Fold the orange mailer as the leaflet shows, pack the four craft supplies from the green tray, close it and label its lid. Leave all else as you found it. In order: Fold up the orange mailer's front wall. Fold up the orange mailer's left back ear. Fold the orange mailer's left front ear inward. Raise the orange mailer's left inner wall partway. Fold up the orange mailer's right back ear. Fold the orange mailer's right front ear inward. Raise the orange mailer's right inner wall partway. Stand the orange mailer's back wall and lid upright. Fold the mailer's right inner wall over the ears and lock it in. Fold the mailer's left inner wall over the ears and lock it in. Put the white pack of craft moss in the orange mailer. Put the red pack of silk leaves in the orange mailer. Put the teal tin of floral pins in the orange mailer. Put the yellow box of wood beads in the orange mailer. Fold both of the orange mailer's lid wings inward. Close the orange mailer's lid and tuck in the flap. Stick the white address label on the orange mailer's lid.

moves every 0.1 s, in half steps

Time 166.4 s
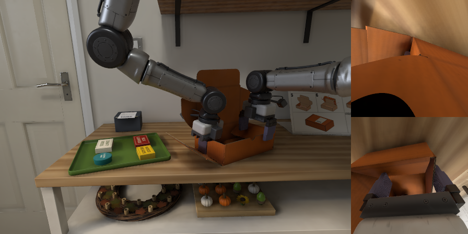C515 R566560414498600505548505413094e603499340 L520571407489599513579501561003e455485390

R518520496489492494500
R525512488494482498500
R534504488498462499500
R538502501498442499500
R538500520501428498500
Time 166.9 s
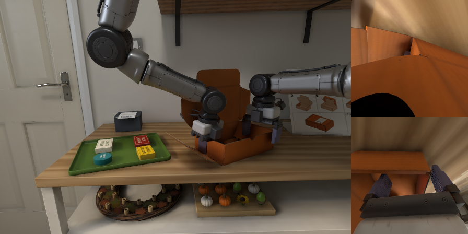C515 R571563413499600500570501428094e611501343 L520571407490599513579501561002e455485390

R534502531501418498496e577506559
R527502539499414497500e572504574
R520502545499414497482
R508500549498414499500
R499500551500416500472
